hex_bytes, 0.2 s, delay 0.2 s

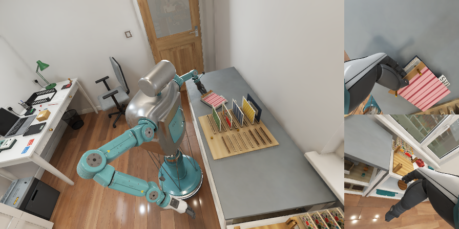R -136 913 266, 0 100 0, 93 0 -38, 96, tips 15 -12 123, 21 106 124, 4 106 125. L 126 1020 1320, 50 40 -77, 19 -92 -35, 9, tips 15 -35 124, 21 -59 125, 4 -59 125. Base. Camera 1076, -14 68 72, 98 20 0

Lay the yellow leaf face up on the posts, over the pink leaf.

8008008008008008000008008008008008008008008008007FF826711800800800DFB800800800800800800800800800800800800
